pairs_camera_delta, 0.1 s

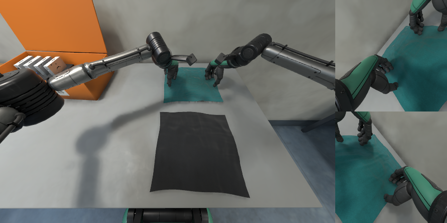R 215 -151 547, 1 60 80, -34 -75 56, 42, tips 15 18 124, 21 75 125, 4 75 125, -13 76 122, -28 78 109. L 20 -150 543, -1 58 81, -34 77 -55, 41, tips 14 -19 125, 21 -75 125, 4 -75 125, -13 -76 122, -28 -78 109. Base. Head 0 38. Camera 369, 0 -60 -80

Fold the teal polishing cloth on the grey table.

R: position x=+0 y=+2 z=+3 grip=-1 thumb thumb_x=+0 thumb_y=+1 thumb_z=+0 index index_x=+0 index_y=+0 index_z=+0 middle middle_x=+0 middle_y=+0 middle_z=+0 ring ring_x=+0 ring_y=-1 ring_z=+0 little little_x=+0 little_y=+0 little_z=+0 | L: position x=+0 y=+3 z=+3 grip=+1 thumb thumb_x=+0 thumb_y=+0 thumb_z=+0 index index_x=+0 index_y=+0 index_z=+0 middle middle_x=+0 middle_y=+0 middle_z=+0 ring ring_x=+0 ring_y=+0 ring_z=+0 little little_x=+0 little_y=+0 little_z=+0 | base forward=+0 left=+0 turn_left=+0.0 | head pan=+0.1 tilt=+0.0
